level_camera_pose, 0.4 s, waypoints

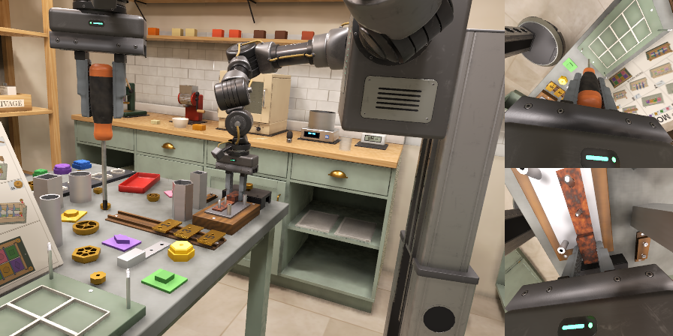R -25 337 1025, 0 100 0, -91 0 40, 28. L -200 59 517, 0 100 0, -98 0 -17, 29. Base. Camera 388, 2 24 97, 100 -7 0
R494584506500600500409500540028 L450515379500600500402500483029 B500500500

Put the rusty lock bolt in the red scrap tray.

R494581506500600500409500541000 L450515379500600500401500483000
